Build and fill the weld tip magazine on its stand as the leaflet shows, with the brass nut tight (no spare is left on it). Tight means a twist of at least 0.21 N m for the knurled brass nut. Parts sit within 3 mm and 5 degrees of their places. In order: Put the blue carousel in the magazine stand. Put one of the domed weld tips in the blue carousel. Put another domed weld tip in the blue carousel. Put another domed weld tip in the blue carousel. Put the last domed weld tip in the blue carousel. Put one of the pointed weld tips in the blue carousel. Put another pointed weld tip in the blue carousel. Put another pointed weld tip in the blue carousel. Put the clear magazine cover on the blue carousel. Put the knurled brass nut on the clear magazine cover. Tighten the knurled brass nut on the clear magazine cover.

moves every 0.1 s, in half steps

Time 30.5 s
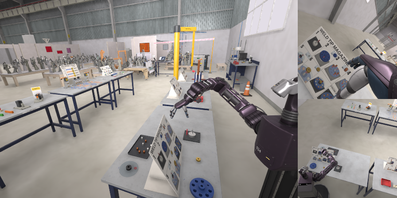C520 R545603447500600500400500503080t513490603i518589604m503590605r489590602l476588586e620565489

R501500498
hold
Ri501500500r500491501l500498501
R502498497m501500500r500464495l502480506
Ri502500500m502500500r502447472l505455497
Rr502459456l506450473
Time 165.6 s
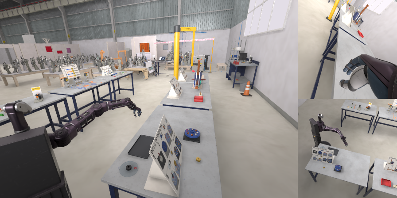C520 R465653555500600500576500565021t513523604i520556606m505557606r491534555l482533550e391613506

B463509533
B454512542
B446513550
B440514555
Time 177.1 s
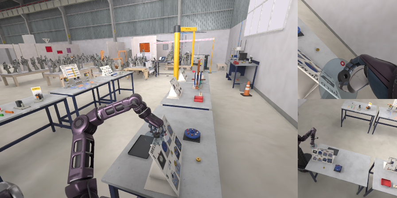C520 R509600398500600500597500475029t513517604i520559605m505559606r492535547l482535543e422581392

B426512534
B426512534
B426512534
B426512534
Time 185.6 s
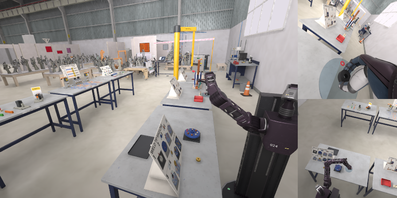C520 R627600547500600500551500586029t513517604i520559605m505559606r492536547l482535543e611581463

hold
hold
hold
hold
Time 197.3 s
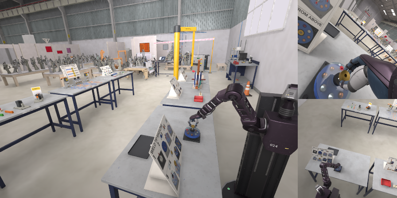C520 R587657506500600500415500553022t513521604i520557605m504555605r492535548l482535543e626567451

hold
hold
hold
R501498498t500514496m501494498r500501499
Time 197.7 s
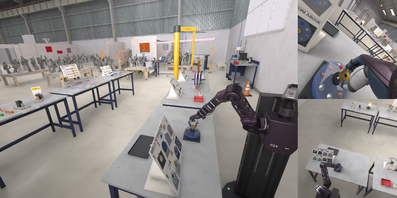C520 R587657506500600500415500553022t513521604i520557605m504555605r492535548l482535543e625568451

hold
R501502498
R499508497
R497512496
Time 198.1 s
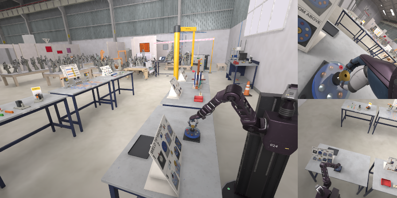C520 R587658506500600500415500553023t512521604i520557605m506556605r492536547l482535543e625569450

R499512497
R501508498
R504506497
R503504499499518502500
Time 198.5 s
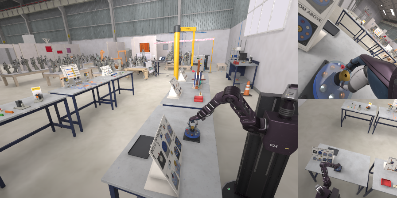C520 R586660506500600500415500553023t512521604i520557605m506556605r492536547l482535543e622570450

R503502499500550500500
R501500498500574500500
R501498498500584500500t503514497
R501496498500568500500
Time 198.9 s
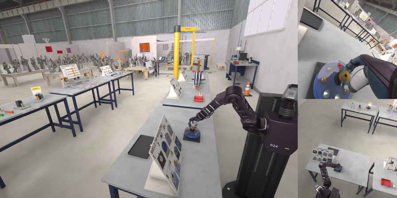C520 R586661506500600500440500580022t509521604i520556605m506556605r492536547l482535543e625568449

R501492498500536500500t506513497i499493498m499494498
R501490498
hold
hold
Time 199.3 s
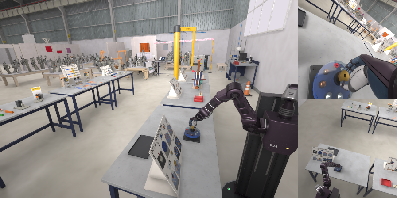C520 R587660506500600500460500592021t511521604i520556605m505554605r492536547l482535543e628566453

hold
Rt502507498i500496499m500498499
Rt499500500i500500501m500501500
R499496497t500498500i500502500m500502500
Rt500496500i500504500m500504500
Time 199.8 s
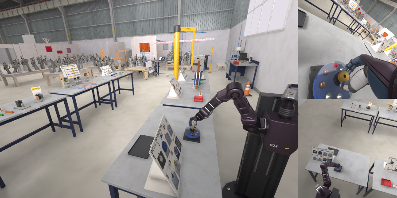C520 R587659506500600500460500592025t510519604i520558605m505556605r492536547l482535543e628566453

Rt501490500i500511500m500512500r500500501l500500501
Ri500510500m500514500r500499505l501498502
Rt501494500m500509500r500499504l500498504
Rt501498500m500503500l500499503
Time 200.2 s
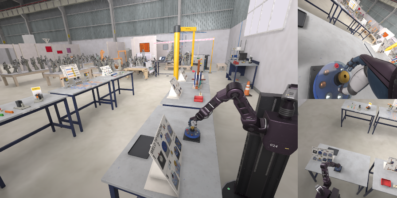C520 R586660506500600500460500592046t512510604i520568605m505569605r492535551l482533546e628566453

Rr500498503
Rl500500501
R503502506l500500501
R503506520r500500501l500500501
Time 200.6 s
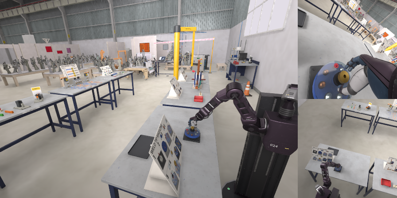C520 R587660507500600500460500592046t512510604i520568605m505569605r492533553l482533547e628566453

R499508527500498500500l501500501
R491506520500496500500r500501502l501500503
R482500508502494501500r500501501l500500501
R472498500502492501500t501505500r500501501l500500501
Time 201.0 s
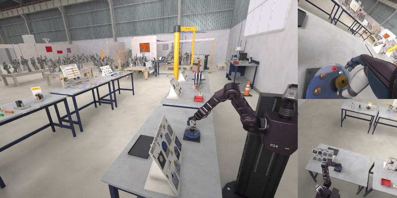C520 R584661510500600500457500590053t509503604i520568605m505569605r492534555l482533549e626567456

R469500503500492500500t503508500
R471500511500492500500t505511501
R479500520501492503500t505514500
R497500526502492501500t501516500
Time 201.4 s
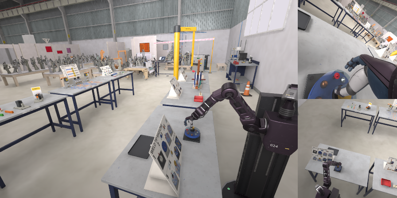C520 R579661512500600500452500588049t518507604i520568605m505569605r492534555l482533550e625568461

R513498526500492500500t497515499
R526498524500492500500t495510499
R532500516500490500500t492504500
R535500503502490501500t492498500
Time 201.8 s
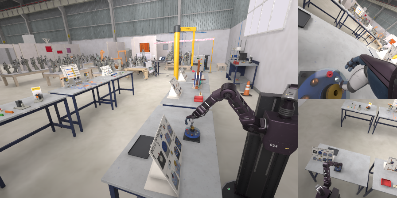C520 R583661516500600500447501585036t514520604i520568605m505569605r492534555l482533550e624568461

R527498488502492501500t494494501e491508467
R516498479500492500500t499492501e499504474
R503500474500492500500t501493501e502502480
R492500473500492500500t502494500e500502484
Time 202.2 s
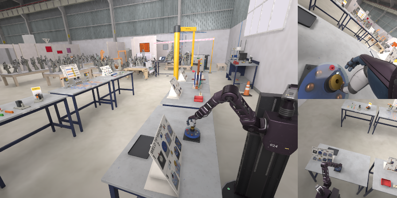C520 R586661513500600500442500582042t509514604i520568605m505569605r492534555l482533550e623570454

R480500470500492500500t503494500
R469500473500492500500t507495500
R463500484500492500500t510498501
R466500499499492502500t513504501
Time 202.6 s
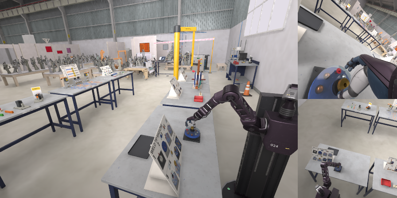C520 R582661509500600500438500578056t507500604i520568605m505569605r492534555l482533550e623569453

R474500513499492502500t512510501
R488500525500492500500t506513500
R505498528500492500500t501513500
R519498527500492500500t497511500
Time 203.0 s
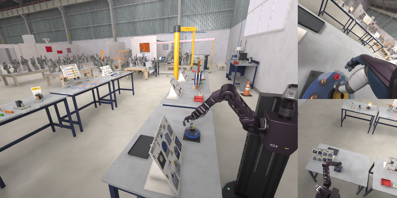C520 R578661513500600500433500574044t524512604i520568605m505569605r492534555l482533550e622569459

R529500521500492500500t492507500
R534500512500492500500t490501500
R533500498500492500500t488494501
R525500484502492501500t490489501
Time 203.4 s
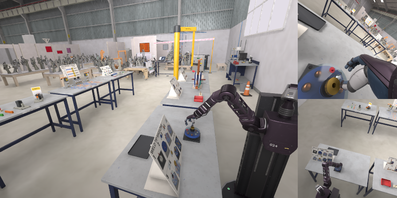C520 R584661515500600499429500571036t514520604i520568605m505569605r492534555l482533550e622570458

R510500474502492501500t493488501
R495500468500492500500t498491500
R483502470500490500500t502496500
R474500474500490500500t506497500
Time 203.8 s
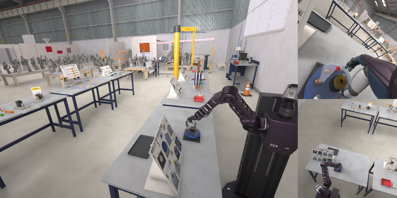C520 R583662510500600500425500566050t505506603i520568605m505569605r492534555l482533550e621571453

R467500481500492500500t509501501
R464500494500494500500t511505501
R469500510499494502500t512510501
R479500525499492502500t507515500
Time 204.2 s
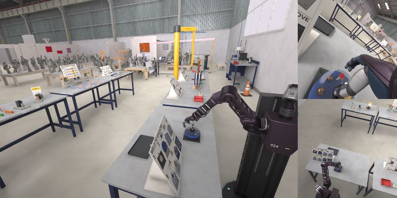C520 R577662508500600500421500562053t519503604i520568605m505569605r492534555l482533550e621571455

R488498516500492500500t501514500e488510509
R484498491502492501500t497511500e488512484
R504498468502492501500t495507500e496510463
R545498457500492500500t495500500
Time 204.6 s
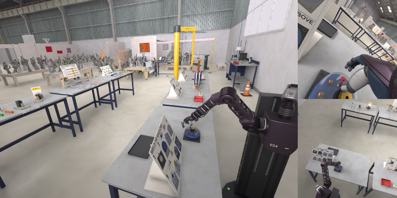C520 R576662506500600500418500557040t517516604i520568605m505569605r492534555l482533550e619573453

R570498473500492500500t496495500
R560498499500492500500
R534500517500494500500t498496500
R515502513498496499500
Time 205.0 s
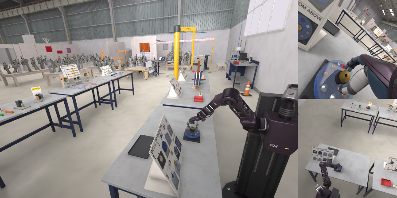C520 R587662506500600500415500553045t513511604i520568605m505569605r492534555l482533550e620573448

R505500503
hold
hold
hold
hold
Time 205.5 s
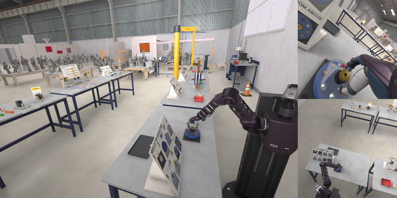C520 R587662506500600500415500553046t513510604i520568605m505569605r492534555l482533550e620573449

R491498508
R484496516
R480496512
R481498501
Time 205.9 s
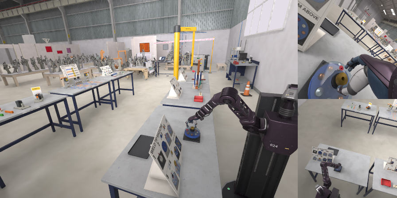C520 R584661509500600500415500553048t512508604i520568605m505569605r492534555l482533550e620573452

R478500490
R472500484t502505500
R470500488t504509501
R469498498t505512501e499500511
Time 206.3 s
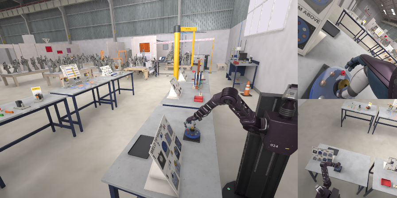C520 R581661507500600500415500553055t510501604i520568605m505569605r492534555l482533550e619573451

R478500515t503514500e496500523
R490500526t500514500e494502527
R506500533t498511499e492504526
R519498531t495506499e494502522
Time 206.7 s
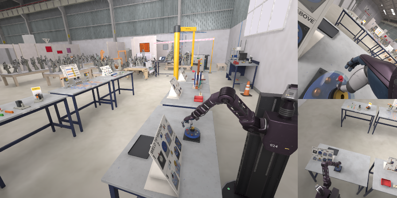C520 R576661510500600500415500553040t519516604i520568605m505569605r492534555l482533550e619573455

R529498526t493501500e497502514
R534500512t492496500e499502506
R531502497t494493501e500500496
R521500482t497492501
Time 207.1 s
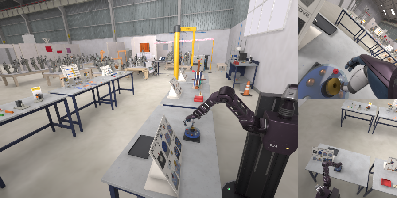C520 R581661514500600499415500553038t512518604i520568605m505569605r492534555l482533550e619573457

R509500473t501492501
R498500467t503493500
R486500467t506494500
R475500470t509496500
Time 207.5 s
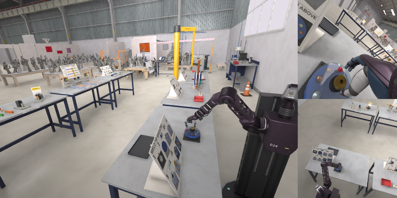C520 R583662509500600500415500553050t504506603i520568605m505569605r492534555l482533550e619573452

R469498482t512501501
R468498496t513507501
R476500514t508510500
R490500526t502511500
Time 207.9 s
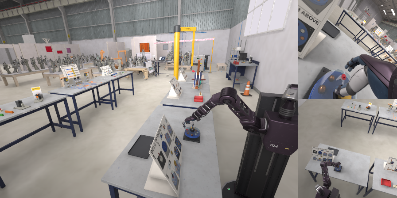C520 R577662507500600500415500552050t518506604i520568605m505569605r492534555l482533550e619573453

R506498531t499507500e497500530
R517498530t496506500
R527500525
R535500515t492498501
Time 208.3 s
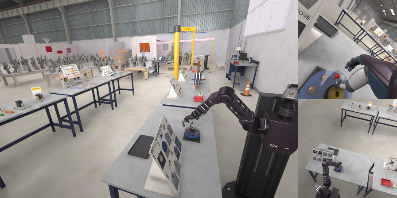C520 R578662513500600500415500553037t523519603i520568605m505569605r492534555l482533550e619573457

R532500500t490492501
R528502483t488487501
R514502471t492485501
R499500465t497485501
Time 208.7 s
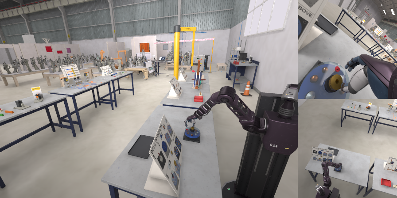C520 R583662512500600500415500553041t508515604i520568605m505569605r492534555l482533550e619573455

R483500465t501489500
R475500470t506493500
R470500483t509499501
R468498500t511505501e498500515
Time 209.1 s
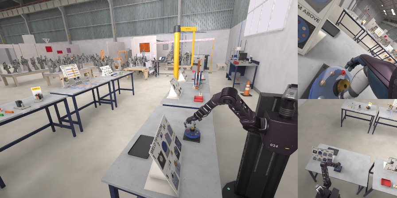C520 R580662507500600500415500553058t506498603i520568605m505569605r492534555l482533550e619573452

R472498517t509509501e496500528
R482500524t504513500e496500528
R485498506t499513500e497502510
R491498479t496511500e502500488
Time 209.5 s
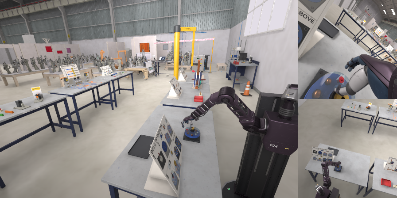C520 R575662509500600499415501553048t518508604i520568605m505569605r492534555l482533550e619573455

R527496465t495506500e508498461
R565498466t497500500e511498451
R569498488t498497500e506498473
R547500510e498500503
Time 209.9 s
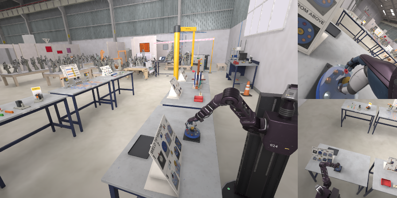C520 R584661504500600500415500553044t513512604i520568605m505569605r492534555l482533550e621572448

R522502517e497500514
Re500500509
hold
hold
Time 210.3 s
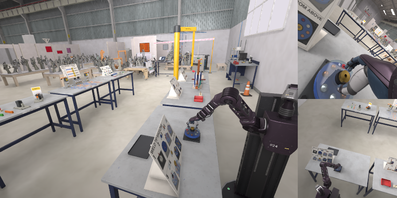C520 R586662506500600500415500553046t513510604i520568605m505569605r492534555l482533550e621572449

hold
Rt500512500i500488500m500488500
hold
Rt500511500i500488500m500488500
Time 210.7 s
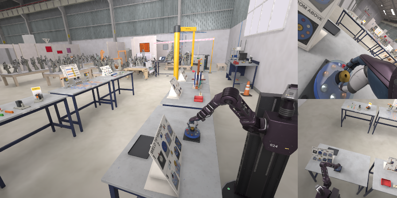C520 R586662506500600500415500553029t513518604i520559605m505560605r492534555l482533550e621572449

Rt500507500m500495500
Rt500497500i500499500m500495500
Rt500510497i499494498m500495498r500500499
Rt502523492i498488496m500490495r500500497l500500498
Rt502528489i498486495m500489494
